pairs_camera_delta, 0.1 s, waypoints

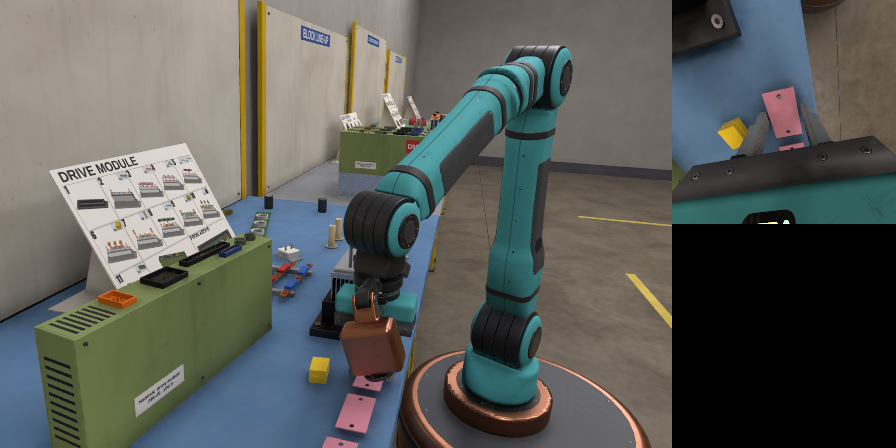R 54 214 730, -4 96 28, 96 11 -26, 45. Camera 433, 4 -96 -28

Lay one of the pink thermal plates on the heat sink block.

position x=+0 y=+0 z=+0 rotation rx=-0.1 ry=-0.2 rz=+0.5 grip=-17
